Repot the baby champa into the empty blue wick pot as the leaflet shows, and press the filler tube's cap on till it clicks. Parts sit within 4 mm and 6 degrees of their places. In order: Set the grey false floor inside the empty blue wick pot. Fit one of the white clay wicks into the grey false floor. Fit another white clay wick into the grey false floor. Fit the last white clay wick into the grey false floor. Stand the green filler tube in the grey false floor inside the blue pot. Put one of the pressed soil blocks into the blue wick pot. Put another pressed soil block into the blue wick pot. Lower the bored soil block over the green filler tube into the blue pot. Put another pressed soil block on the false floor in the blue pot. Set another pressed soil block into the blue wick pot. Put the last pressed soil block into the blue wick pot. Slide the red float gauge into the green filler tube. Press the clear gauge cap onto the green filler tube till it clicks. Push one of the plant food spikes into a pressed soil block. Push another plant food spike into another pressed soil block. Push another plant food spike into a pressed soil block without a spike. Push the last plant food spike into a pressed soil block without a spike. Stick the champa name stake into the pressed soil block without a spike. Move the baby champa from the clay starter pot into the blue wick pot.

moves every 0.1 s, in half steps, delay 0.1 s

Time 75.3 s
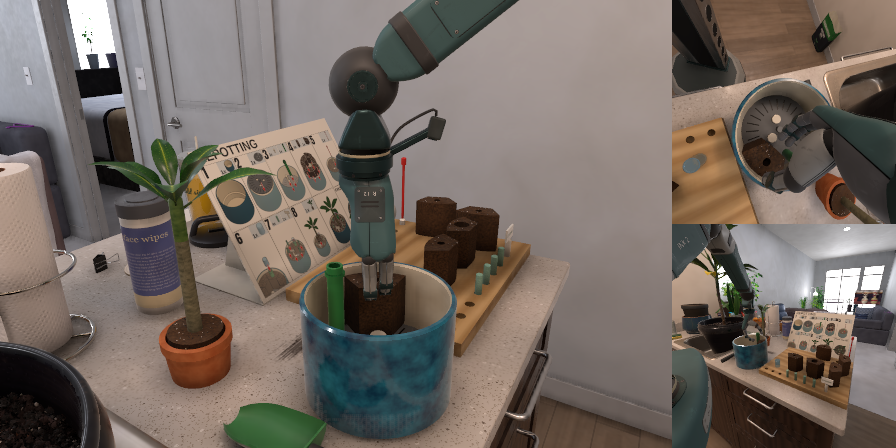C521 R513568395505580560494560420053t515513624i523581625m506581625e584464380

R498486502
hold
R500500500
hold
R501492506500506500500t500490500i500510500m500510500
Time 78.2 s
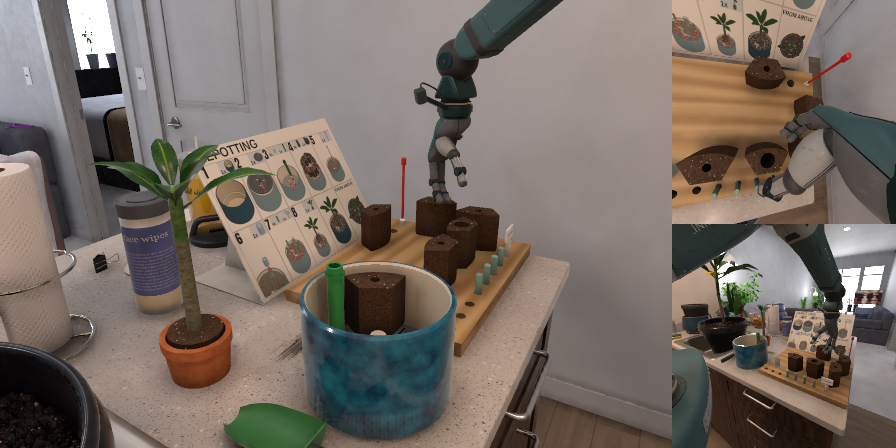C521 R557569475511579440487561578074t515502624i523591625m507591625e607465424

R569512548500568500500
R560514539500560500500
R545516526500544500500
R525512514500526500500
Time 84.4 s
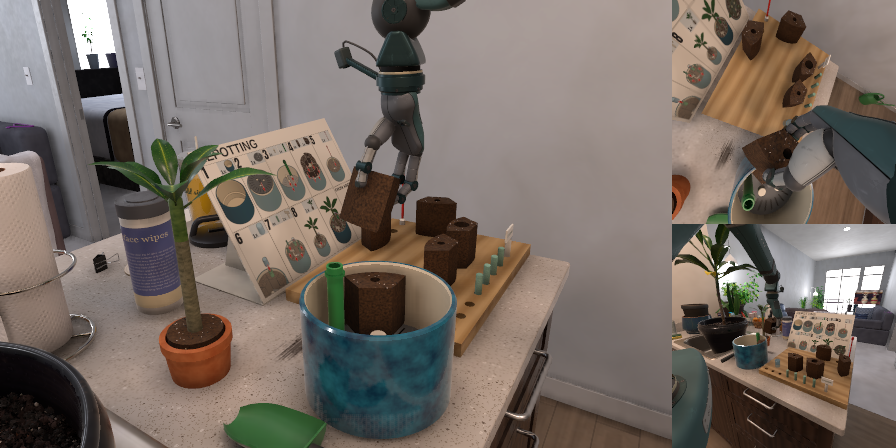C521 R513549415453580464566559547045t516517624i524577625m506577625e598454392

R473484402500514500500
R477482400500512498500
R481488401500512498500
R486516413500510500500
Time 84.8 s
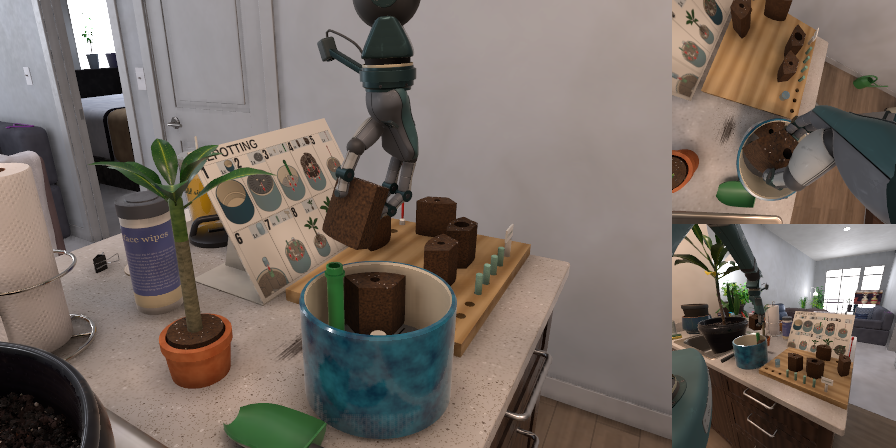C521 R507546393450581470571559540045t516517624i524577625m506577625e597453383

R492542432500508500500
R497550462
R499544488t500511499m500494499
R500524500
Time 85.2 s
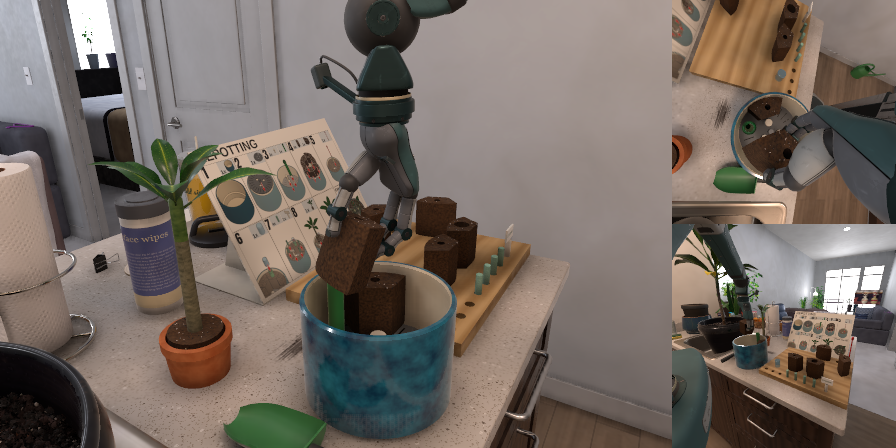C521 R505555381449581473573558536045t516517624i524577625m506577625e593456377

R502508502
hold
hold
R500518498500502502500
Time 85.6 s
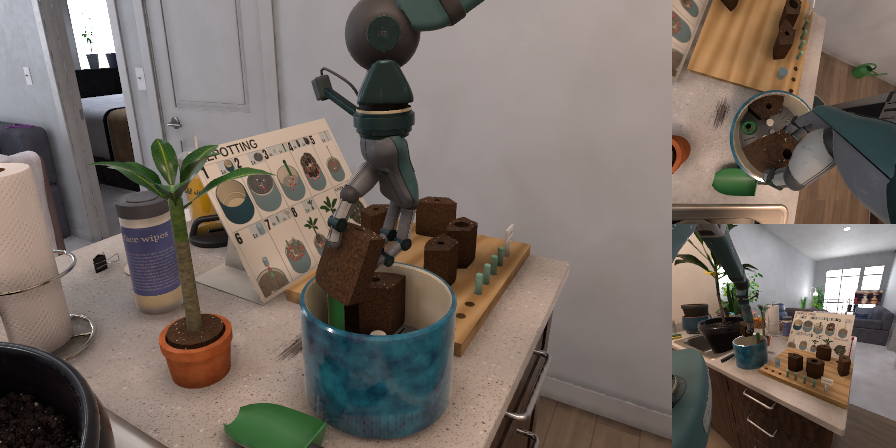C521 R505557381448581472573558536045t515517624i524577625m507577625e592457377

R497540494500502504500
R495556494500500504500
R494564497
R494564497
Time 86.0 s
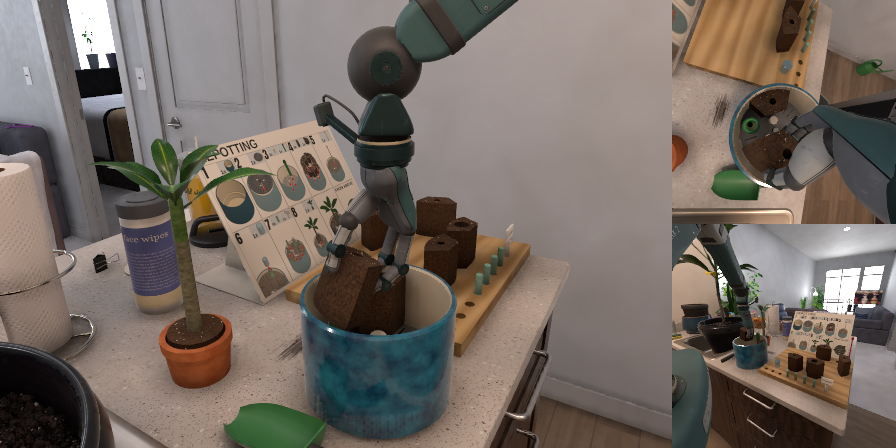C521 R504566380447580473571560536045t515517624i524577625m507577625e589459377

R494558497
R496546498
R498536500
R500528500
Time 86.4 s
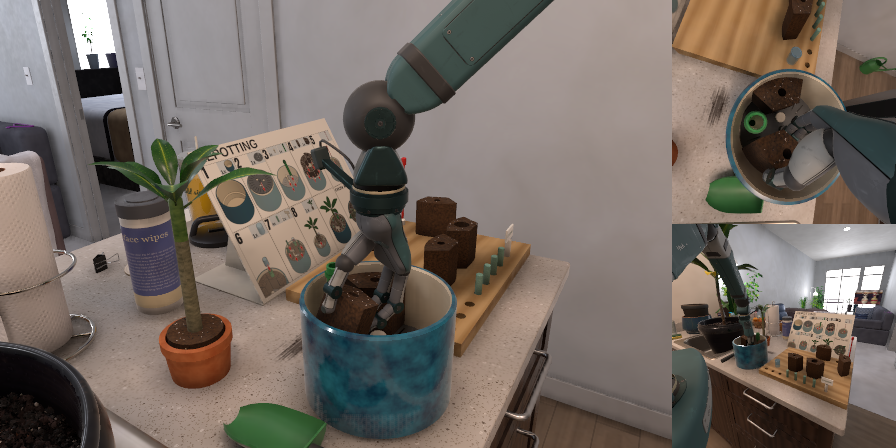C521 R503578379447580473572560536045t515517624i524577625m507577625e583465377

R502524500
R502512500
hold
hold
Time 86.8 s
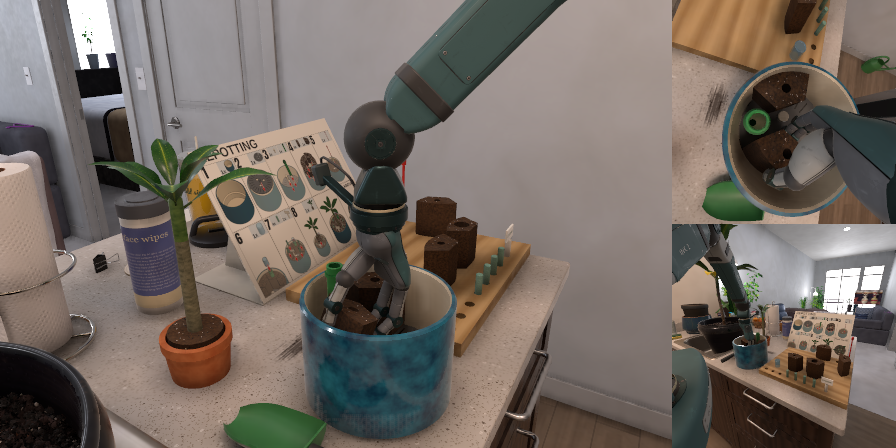C521 R503582379446580473571560536045t515517624i524577625m507577625e581468377

hold
R500500500
Rt500506499i500496500m500497499
Rt500501500i500499500m500499500
Rt500498500i500502500m500502500
Rt500496500i500504500m500504500
Rt500497500
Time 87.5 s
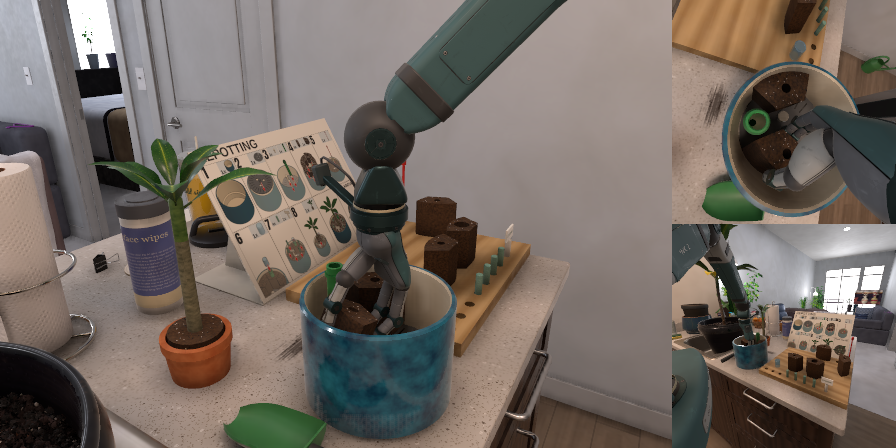C521 R503582379446580473571560536048t515516624i524578625m507578625e581468377

Ri500501500m500501500
Rt500499500
hold
R500494502
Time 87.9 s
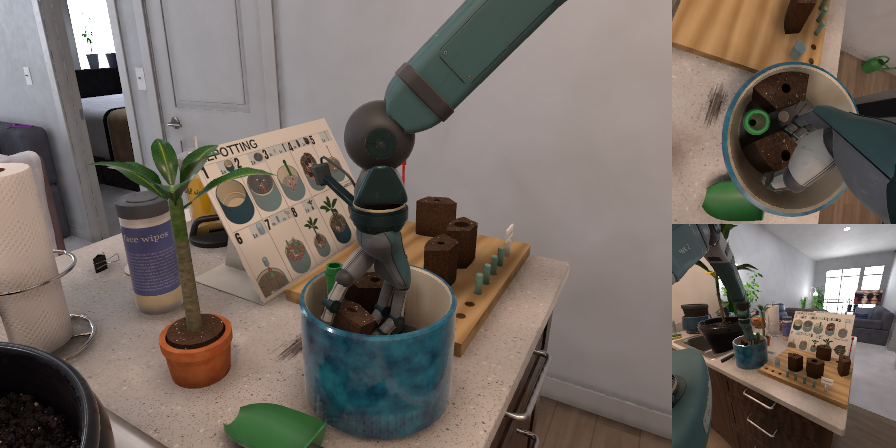C521 R503582379446580473571560536053t515513624i524581625m507581625e581468377

R502482502
R502472502
R502468500
R502460500
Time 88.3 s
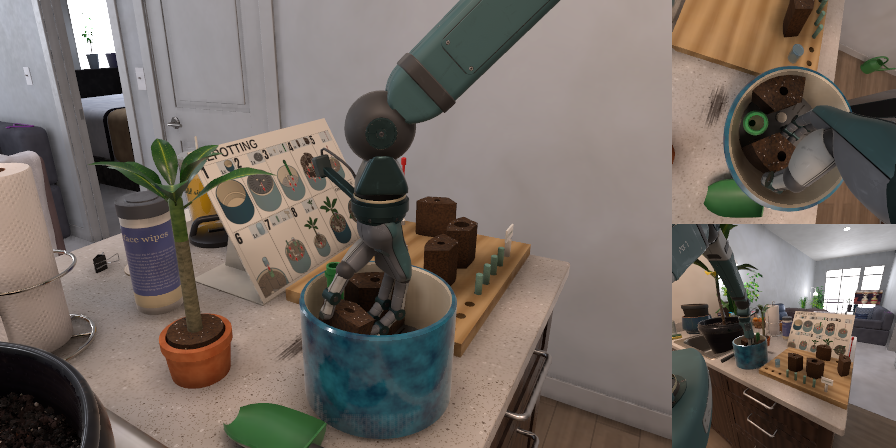C521 R503579379446580473571560536053t515513624i524581625m507581625e583466377

R500450500
R498448500i500501500
R498454500m500501500
R500468498
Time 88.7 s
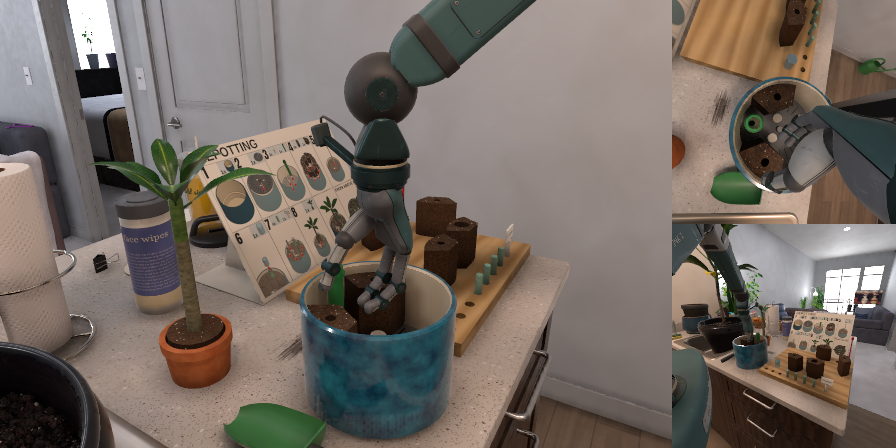C521 R503569379446580473571560536054t515513624i524581625m507581625e587461377

hold
R500498500
hold
hold
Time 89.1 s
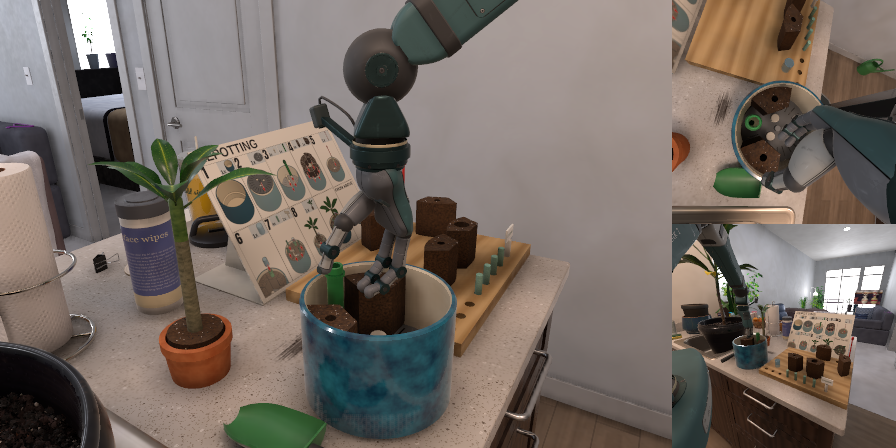C521 R503565379446580473571560536054t515513624i524581625m507582625e588460376

R503486512500494502500t500491500i500508500m500508500
R505474530500486504500
R511478559501472510500i500506500
R520488585503458514500
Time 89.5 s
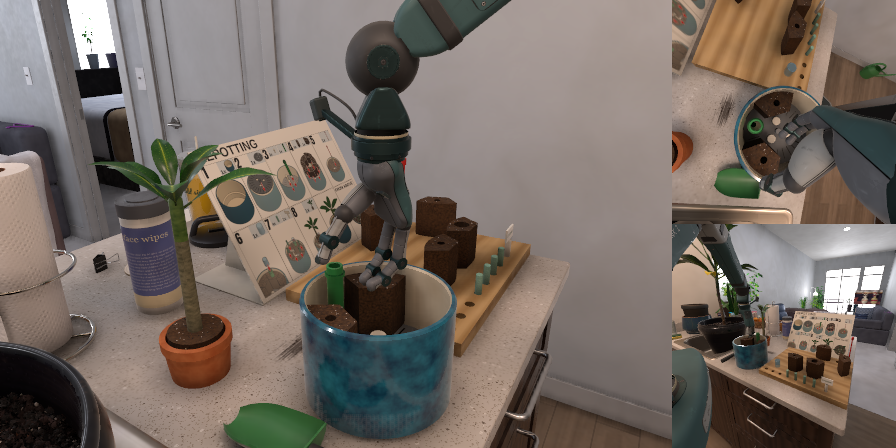C521 R503562382447579470569561540067t515506624i524587625m507588625e590458378

R527500598507450515500i500501500
R529508602511448515500
R531514600515448515500
R537516597517448514500
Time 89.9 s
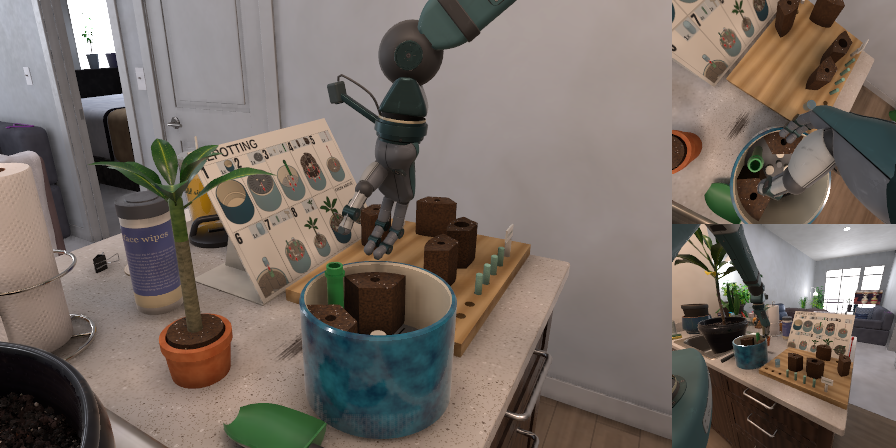C521 R509561402452576456543564563071t515504624i524589625m507589625e596454387

R541516597521448512500
R545516596523448510500
R548516592527448508500
R550516590531446505500
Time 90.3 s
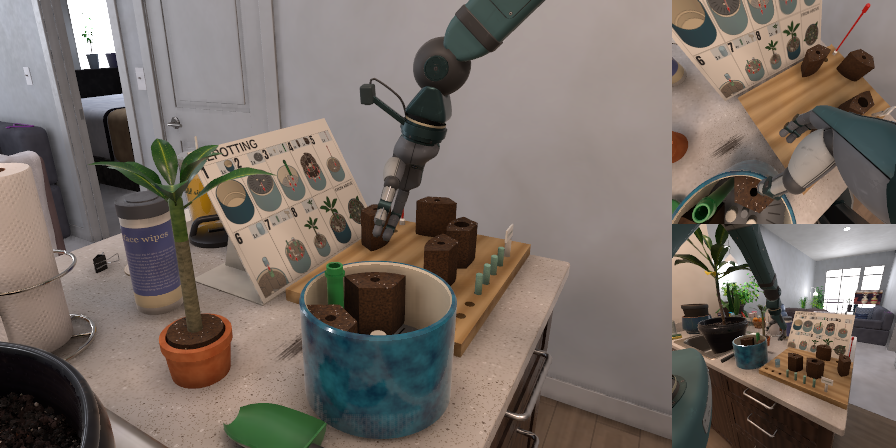C521 R518565422463579451508555583071t515504624i524590625m507589625e601453395

R554516587532444503500
R558516583536446501500
R563516579538446499500
R567516576540446494500
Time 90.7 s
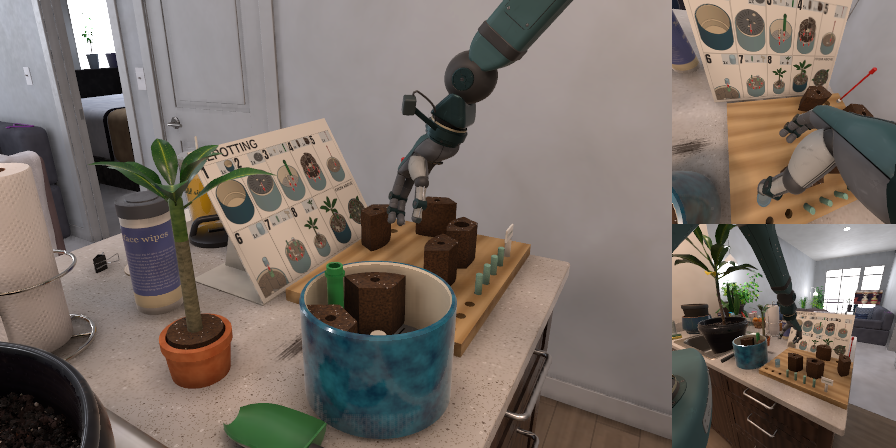C521 R530569441480590460470533589071t515504624i524590625m507589625e606452402

R569516572541446490500
R570518568543446488500
R574520562545448486500
R571522556543452484500
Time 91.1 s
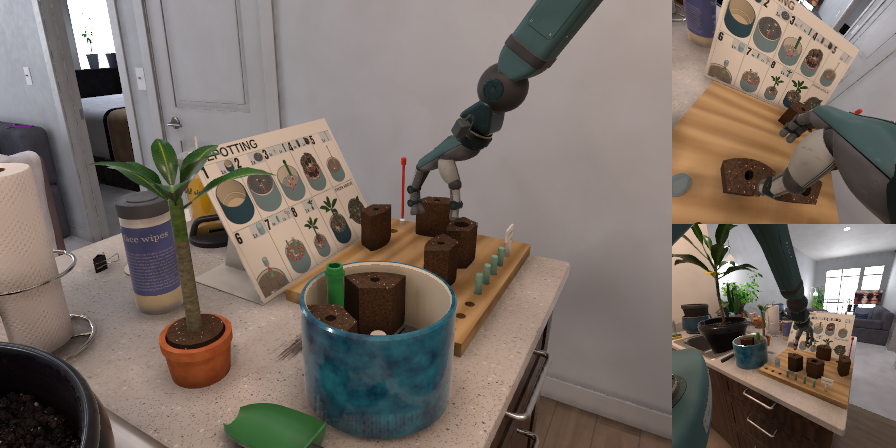C521 R546573457498599486437510577071t515504624i524590625m507589625e611451407

R558522541535464485500
R539520527523476488500
R519512514511488493500
R509504505504496498500
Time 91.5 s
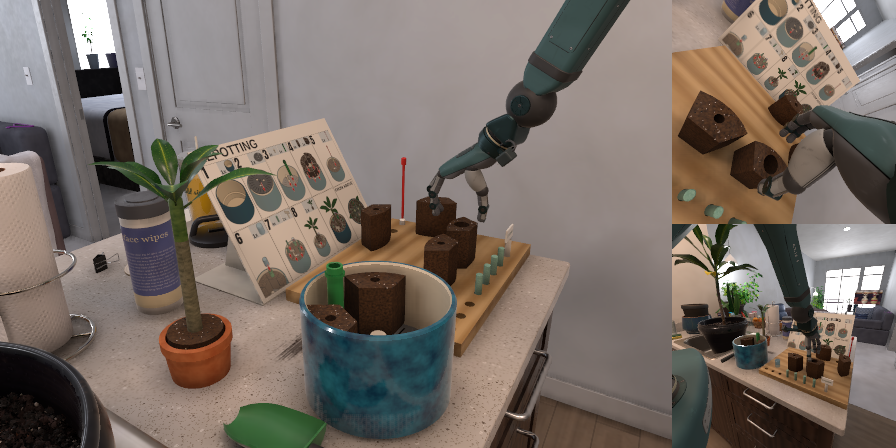C521 R558578467509599512418500557071t515504624i524590625m507589625e613452411

hold
hold
R500512500500500500500t500505500i500495500m500495500
R500524500502498500500
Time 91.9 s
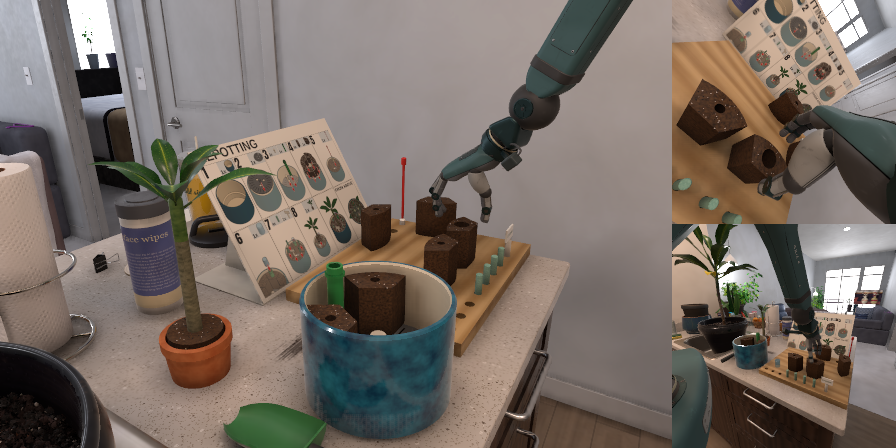C521 R559578467510599514417500556071t515504624i524590625m507589625e613452412

R500530500t500505500i500495500m500495500
R498528500t500505500i500495500m500495500
R500516500t500505500i500495500m500495500
R500504500t500504500i500495500m500495500
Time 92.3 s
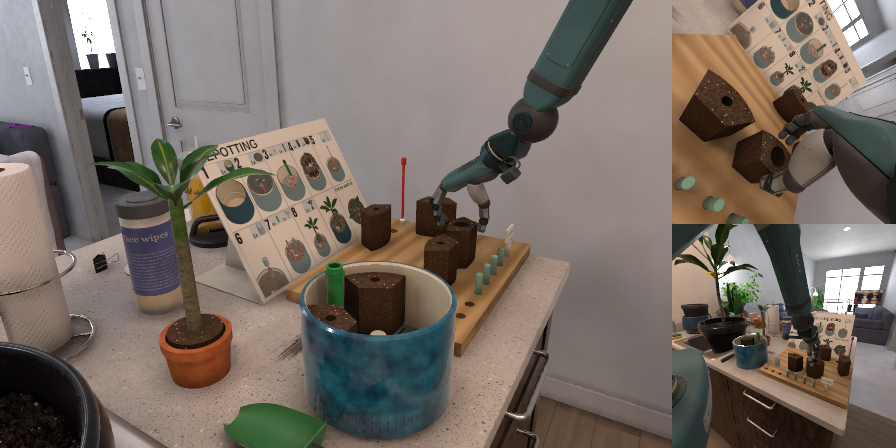C521 R559584468510598515417500555059t515510624i524583625m507583625e610456414

Rt500504500i500495500m500495500
Rt500504500i500495500m500495500
Rt500504500i500495500m500495500
Rt500504500i500495500m500495500
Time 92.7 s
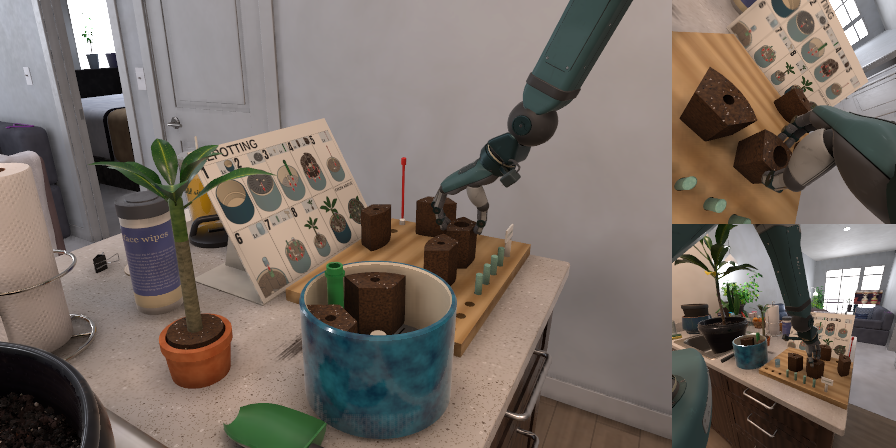C521 R559585468510598515417500555048t515514624i524577625m507577625e610456415

Rt500499500i500498500m499500500
Rt500504500m500499500
R500500500498504500500t500506499
R502500504487522509500t500507499i500498499m500497499
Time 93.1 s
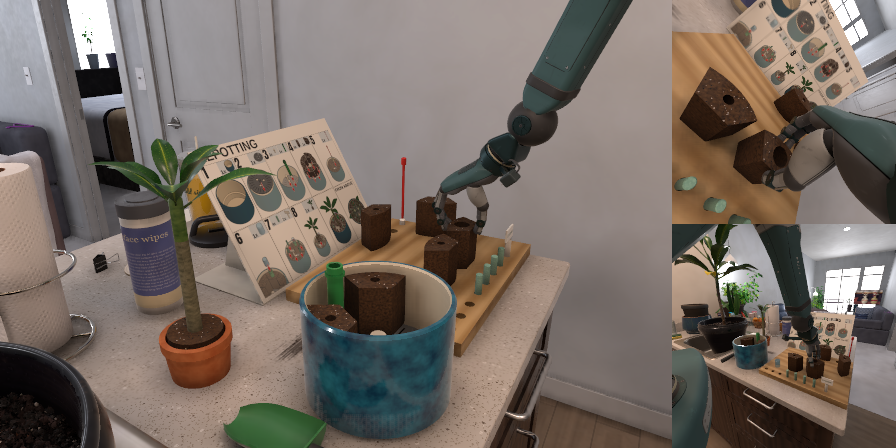C521 R559585467510598515417500555045t515515625i524574626m506575625e610456415

R505500506478542518500i500497499m500496499
R505500506474550524500i499496499
R506500503476552528500
R506500503479552530500t501506500
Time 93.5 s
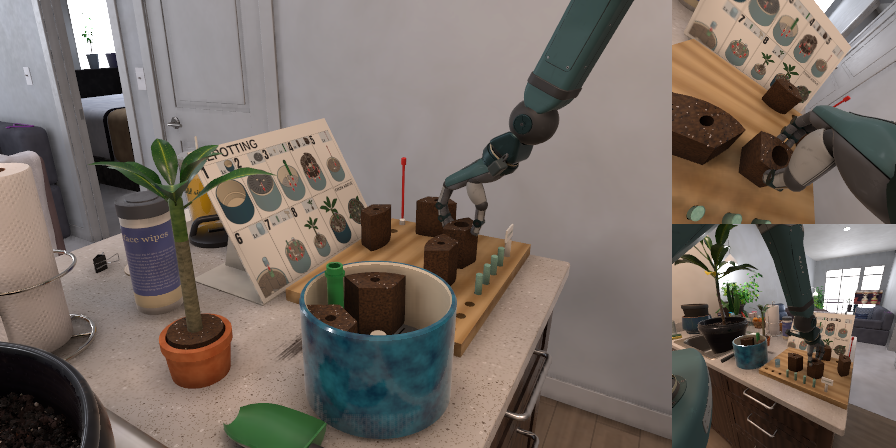C521 R559585468497600498438500578044t515516624i524574625m507574625e611456416

R506500503481550532500
R508502501485546533500
R508502499489540531500
R504502500495518514500
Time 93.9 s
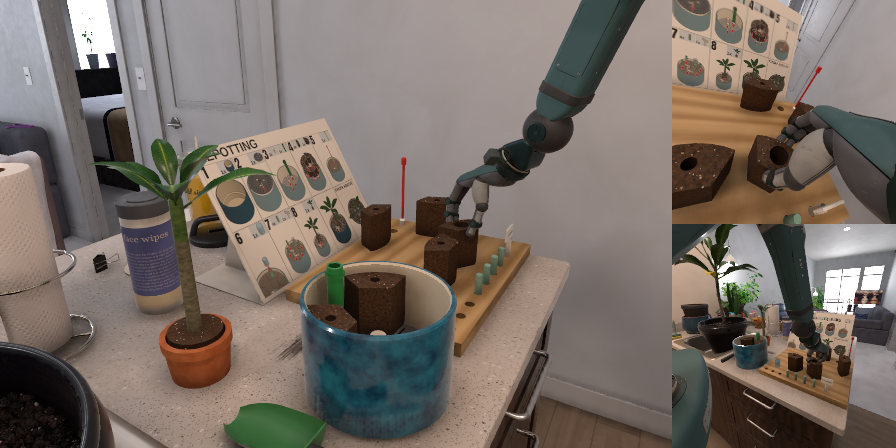C521 R560585468470595491470500595044t515516625i523574625m507574625e612456417

R500500502500498498500
R498500502501494494500
hold
R500500500
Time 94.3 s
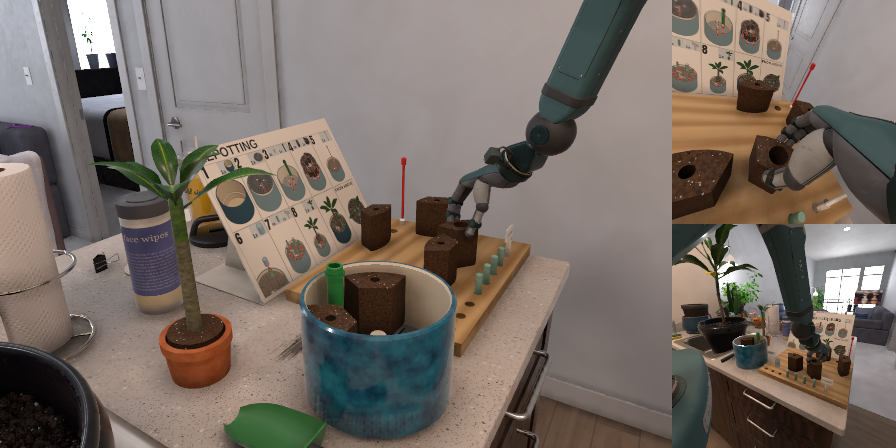C521 R560585468468594491472500596044t516515625i523574625m507574625e612457417

hold
Rt500508499i500497500
Rt501513498i500495500m499495499
R500496500t501515497i500494499m499494498
R500480500i500493499m500493498
R500456498
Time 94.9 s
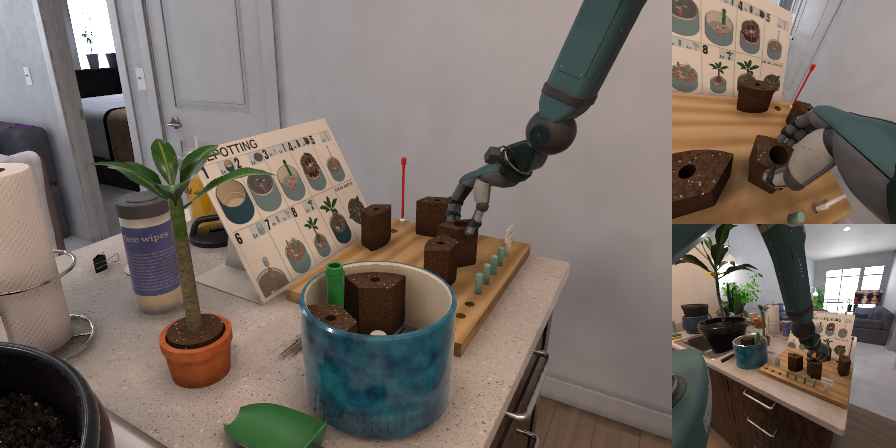C521 R560584468469594491472500596043t516517624i524574625m506574625e612456417

R496426496500498500500t500514498
R487404491500496500500
R466408479500490500500
R445424465500486500500
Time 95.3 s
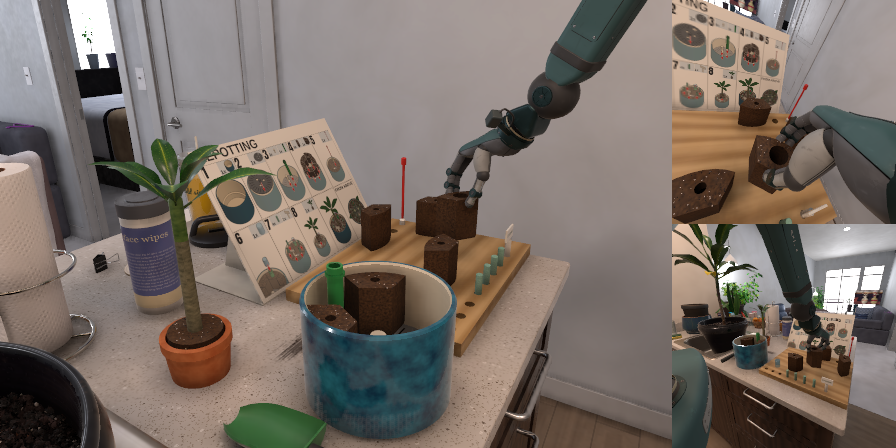C521 R557567467469594490470500595043t515517624i524574625m507574625e619448408

R425448451500482500500
R414470437500478500500
R413478430500476500500
R415480425500478500500
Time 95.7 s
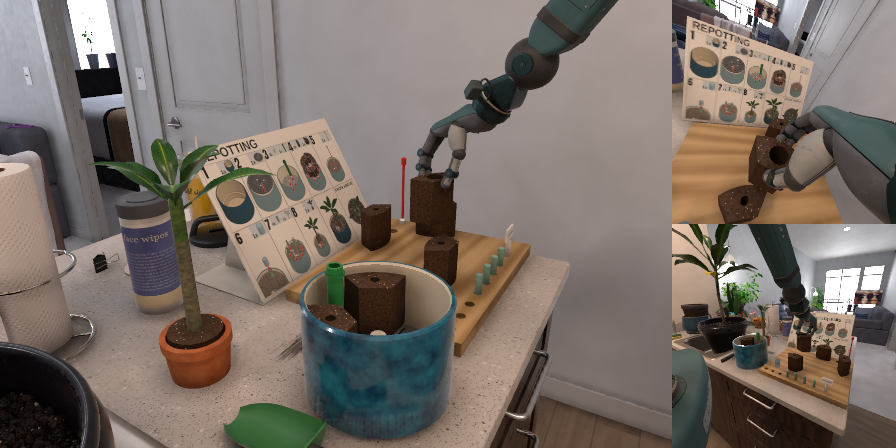C521 R541557455471595486456500590043t515517624i524573625m507574625e619444400

R419480421498478500500
R422480417498478500500
R426480412500478502500
R429480408500478502500t502514498i499493499
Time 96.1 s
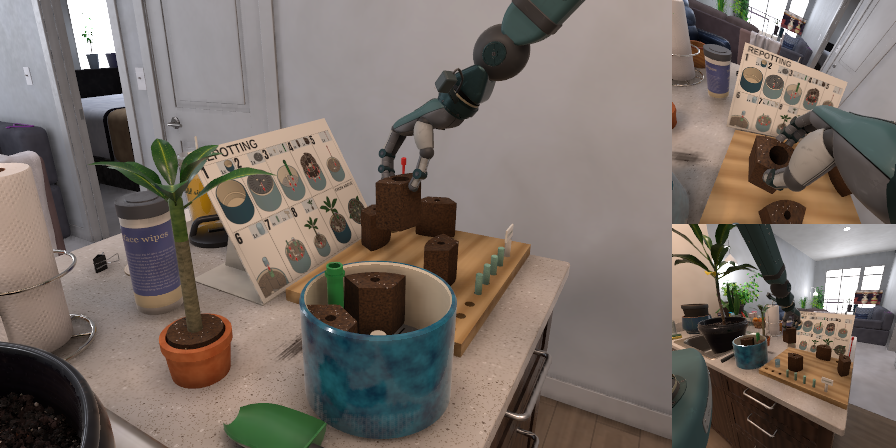C521 R524553439474595481441500581043t515517624i524573625m507574625e614445395

R433480408500478500500
R437480405500478500500
R443480401498480502500
R447480398498480502500
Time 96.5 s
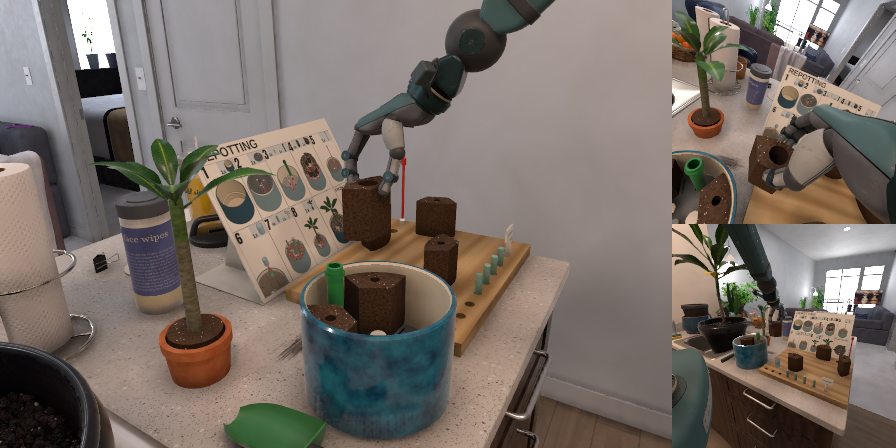C521 R510548419478595477428500570043t516517624i524574625m507574625e610445389

R453482398500480500500
R457486403500480500500
R469500426500486500500
R482512453498492502500
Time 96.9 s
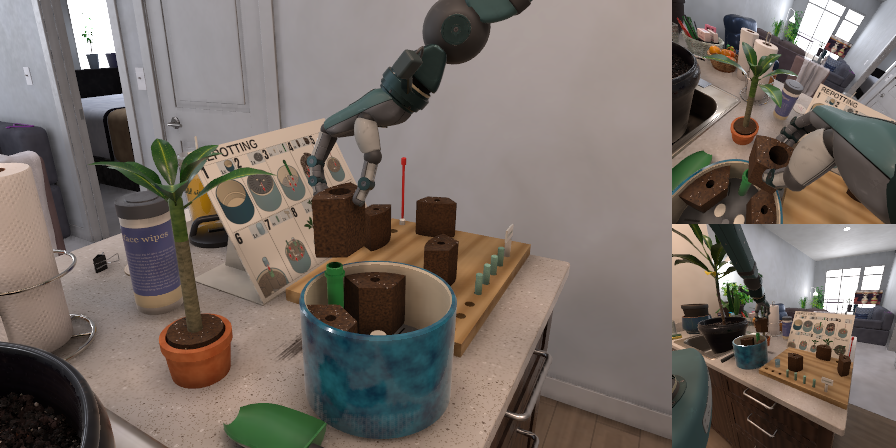C521 R500545399481595474419500558043t516516624i524573625m507574625e607446384

R494510476
R499502492500498500500
hold
hold
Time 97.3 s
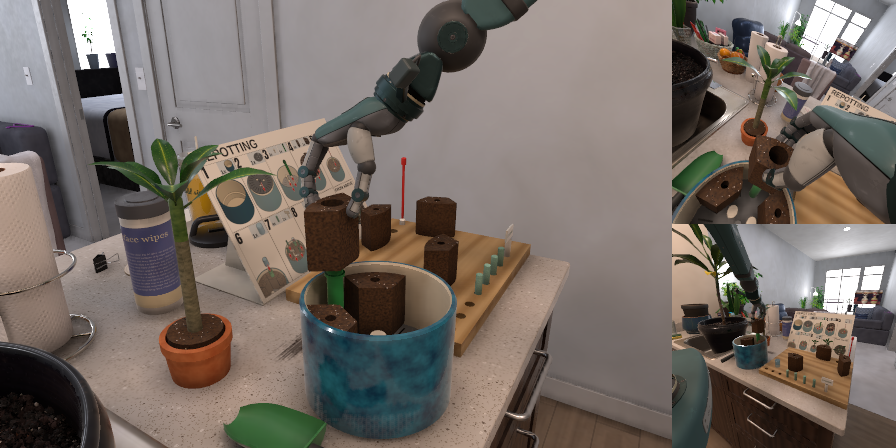C521 R499547394482595473417500556043t516516624i524573625m507574625e605447382

R500508500498502502500
R502516500498502504500
R502520500
R500520502
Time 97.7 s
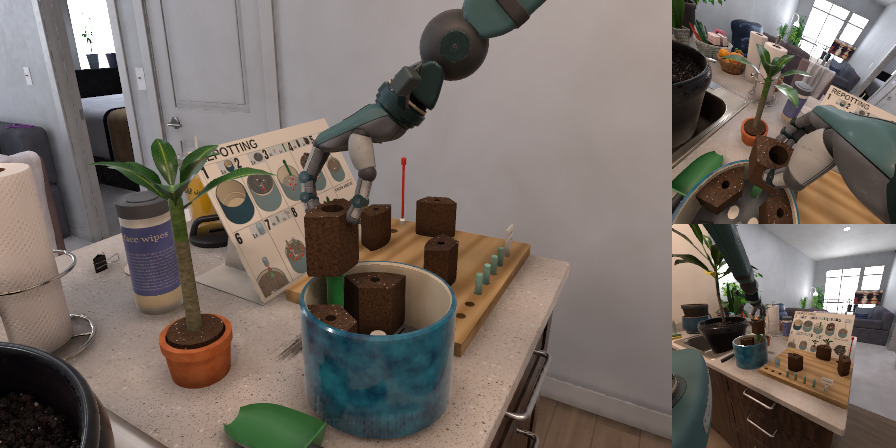C521 R499550394480594473418499557043t516516624i524573625m507574625e604448382

R500520502
R500518500
R502510500
hold
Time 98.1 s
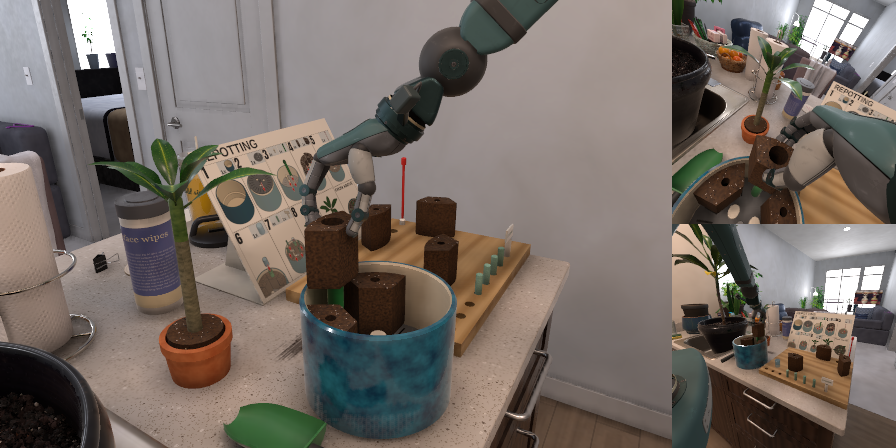C521 R499554394480594473418499557043t516516624i524573625m507574625e602449383

hold
hold
R500512500
R500528500
R498540500
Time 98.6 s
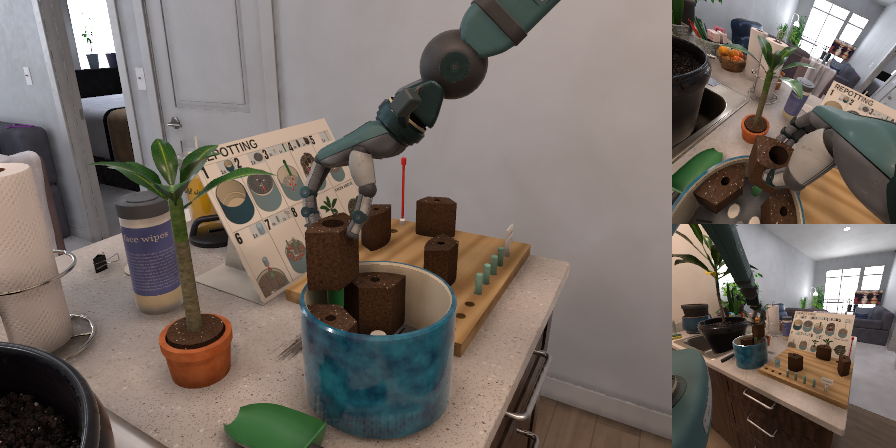C521 R499555394480594473418499557043t516516624i524573625m507574625e601450383

R498544500
R500546500
R502544500
R500534500
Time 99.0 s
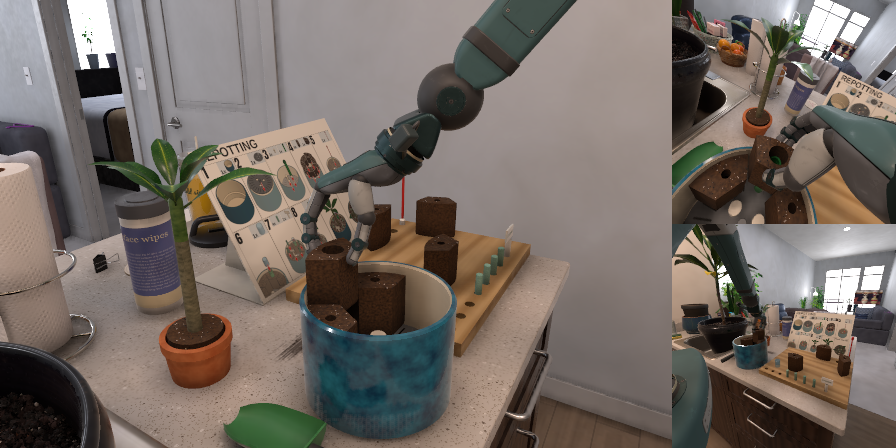C521 R498565394480594473418499557043t516516624i524573625m507574625e596454384

R500524500
R500512500
hold
hold
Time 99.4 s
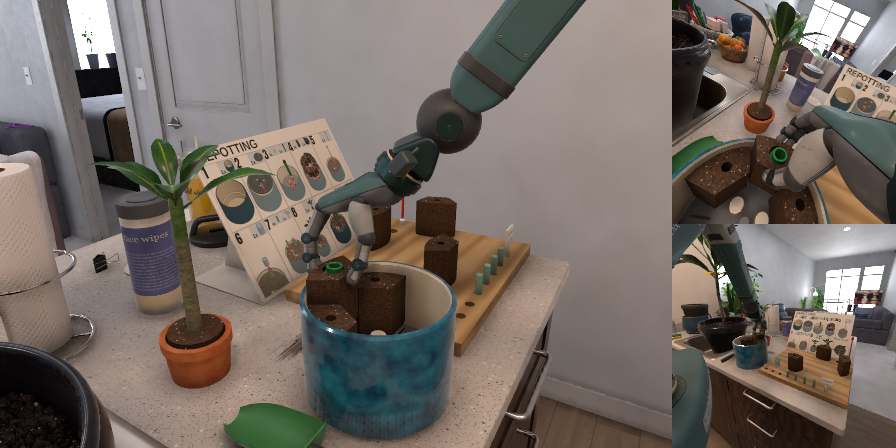C521 R498570394480594473418499557043t516516624i524573625m507574625e593457384

Rt501507499i500497499m499497499
Rt499500500i500499500m499500500
Rt500498500i500502500m500502500
Rt500496500i500504500m500504500
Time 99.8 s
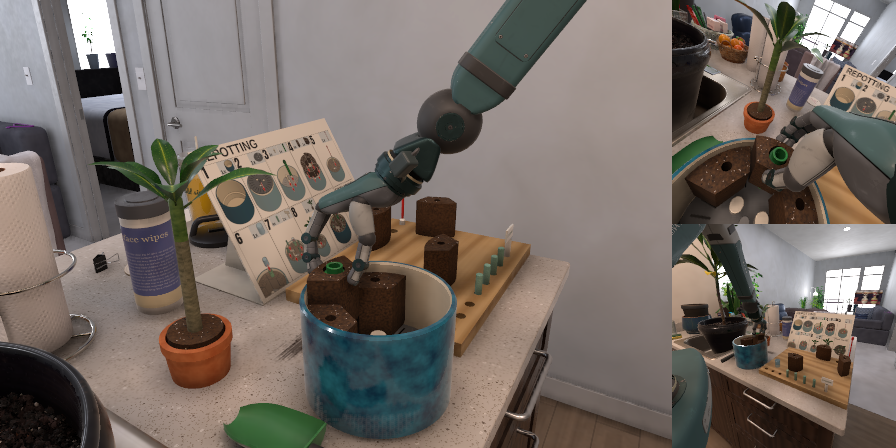C521 R498570394480594473418499557045t516515624i524574625m506574625e593457384

Rt500494500i500510500m500509501
Rt500496500i500508500m500511501
Rm500510501
Rm500503500
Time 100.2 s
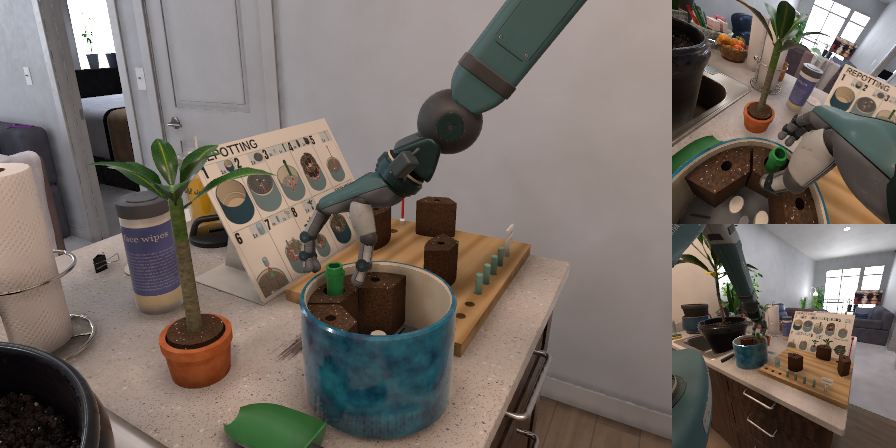C521 R498570394480594473418499557059t515510624i524583625m507584625e593457384

Rm500499500
Rt500501500m500498500
hold
Rm500499500
hold
R502490502502498500500t500491500i500509500m500509500
R502474504506494497500m500509500
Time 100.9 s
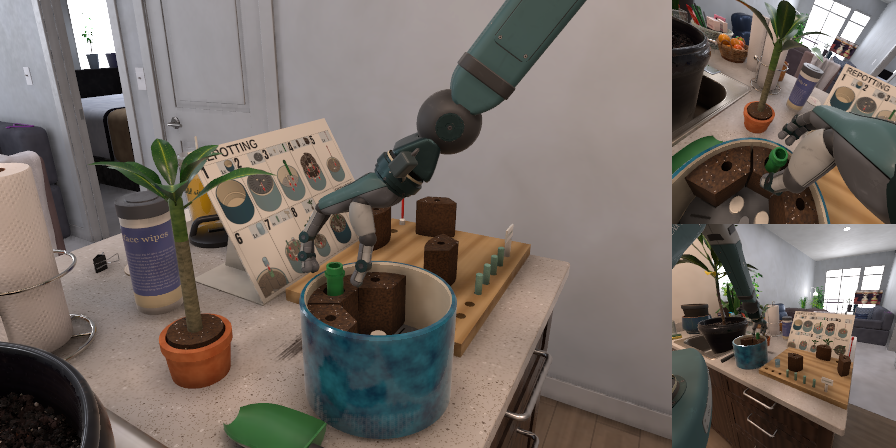C521 R498570394480594472418499557059t516510624i524583625m507584625e592457384

R507468513513484487500
R513472529526468476500
R516482539531456469500
R518490541533448465500
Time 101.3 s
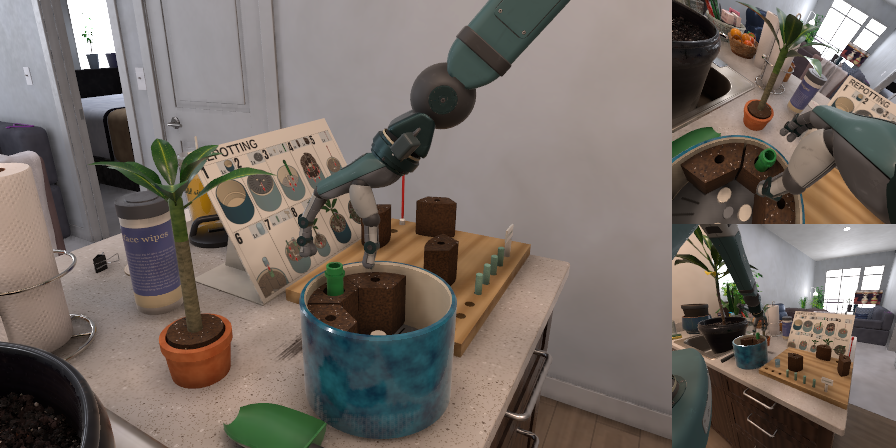C521 R500565398492598481411502545076t515502624i524592625m507592625e596454385

R522496540531444463500
R524502540527442463500
R526504540523440466500
R526506540519438466500
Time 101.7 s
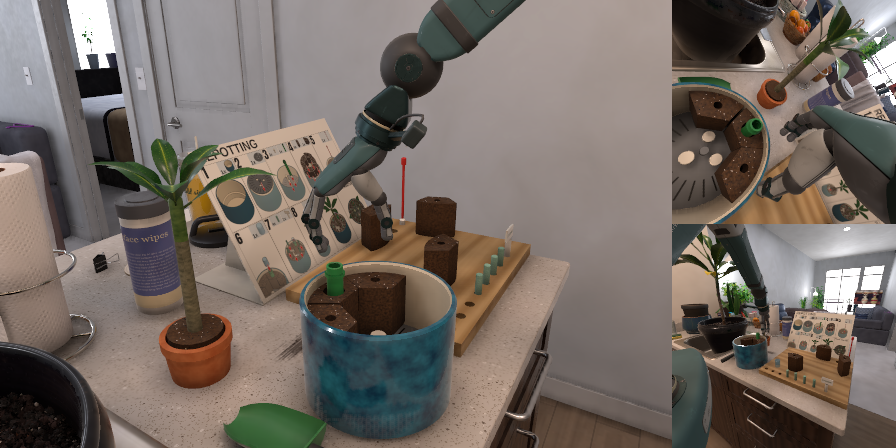C521 R506564407522597507403521508076t515501624i524592625m507593625e594456388

R528508540515438467500
R529510538511438469500
R531510537507436469500
R533510537503434468500
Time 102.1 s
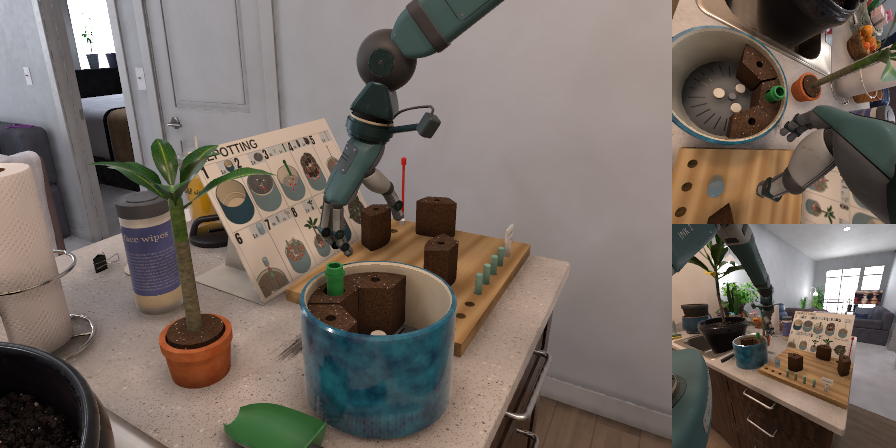C521 R513565417536588532417545468076t516501624i524592625m507593625e590460391

R533508537499434470500
R533508535495434472500
R537510535492434473500
R539508537486434473500
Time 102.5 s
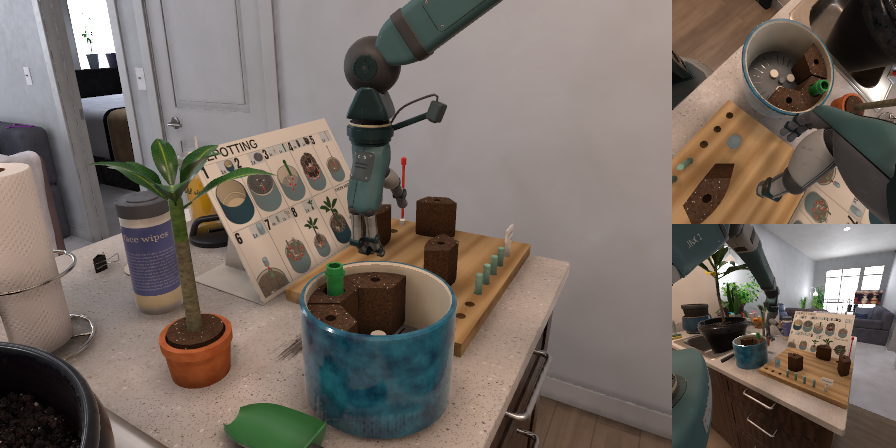C521 R520567425534580550454560434076t516501624i524592625m507593625e587465395

R539508535482434476500
R539508535478436478500
R539508535474436478500
R539510535468438481500
